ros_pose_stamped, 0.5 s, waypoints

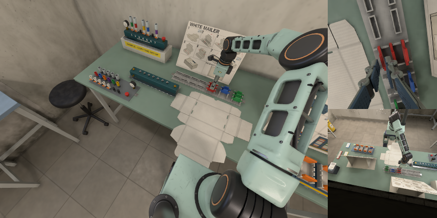R 619 155 68, -1 -1 -100, 100 -1 -1, 15. Base. Camera -21 167 702, 45 25 -86, 48 -88 0
pose: {position: {x: 0.6194, y: 0.1549, z: 0.0678}, orientation: {x: 0.711, y: 0.703, z: -0.005, w: 0.000}}
gripper: {position: 0.0150}
base: {forward: 0.0000, left: 0.0000, turn_left: 0.000}

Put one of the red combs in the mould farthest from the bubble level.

pose: {position: {x: 0.6186, y: 0.1553, z: 0.0540}, orientation: {x: 0.712, y: 0.702, z: -0.004, w: 0.000}}
